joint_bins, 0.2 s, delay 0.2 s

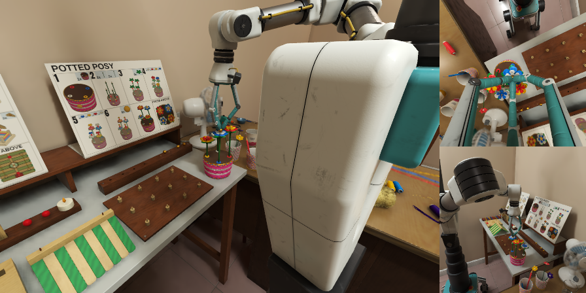R joints 138 51 -123 134 112 -76 26, 437 -190 211, 1 0 -100, 69 72 0, 0, tips 0 -7 199, 6 3 198, -5 3 198. Torso joints 328. Base. Camera -33 245 459, 65 -61 -45, -66 -75 4

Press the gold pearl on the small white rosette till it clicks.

128 127 129 127 128 128 128 6 128 128 128 128 128 128 128 128 128 128 128 128 128
